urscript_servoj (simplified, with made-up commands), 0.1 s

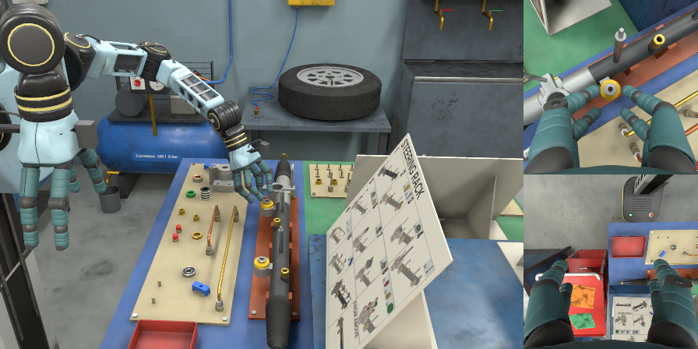R joints 29 121 -5 123 -52 97 116, 308 -361 411, 0 0 -100, 0 100 0, 112, tips 19 -66 131, 19 66 131, -19 66 131, -19 -66 131. L joints 59 64 -82 107 -118 47 -71, 518 234 94, 42 -25 -87, -50 -87 1, 28, tips 18 22 131, 19 -22 131, -19 -22 131, -19 22 131. Torso joints 865. Base. Camera 594 -893 757, -5 88 -47, 100 6 0
right: servoj([0.5146, 2.1047, -0.0786, 2.1488, -0.9116, 1.6905, 2.0268])
right: rq_move(0)
right: set_thumb([0.019, -0.066, 0.131])
right: set_index([0.019, 0.066, 0.131])
right: set_middle([-0.019, 0.066, 0.131])
right: set_ring([-0.019, -0.066, 0.131])
left: servoj([1.0277, 1.1249, -1.4254, 1.8640, -2.0547, 0.8155, -1.2428])
left: rq_move(192)
left: set_thumb([0.018, 0.022, 0.131])
left: set_index([0.019, -0.022, 0.131])
left: set_middle([-0.019, -0.022, 0.131])
left: set_ring([-0.019, 0.022, 0.131])
set_torso([0.865])
set_base([0.000, 0.000, 0.0000])

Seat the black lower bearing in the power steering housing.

left: servoj([1.0674, 1.1653, -1.3968, 1.9208, -2.0062, 0.8737, -1.2526])
left: rq_move(191)
